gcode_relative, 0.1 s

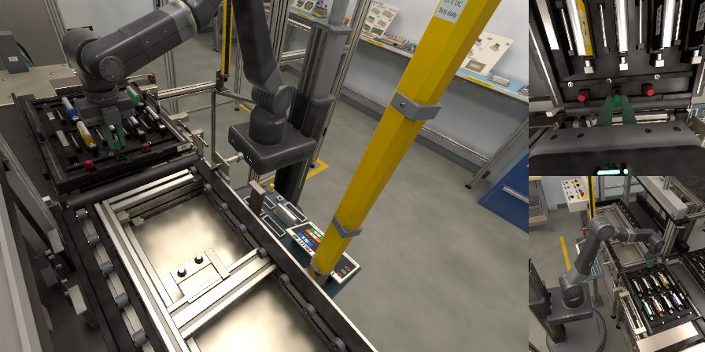R 606 61 240, 0 0 -100, -99 -11 0, 14. Base. Camera 652 712 686, -49 -56 -67, -82 56 13

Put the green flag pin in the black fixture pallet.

G91 G1 X-0.1 Y-0.1 Z-2.9 A0.0 B0.0 C0.0 S0.0
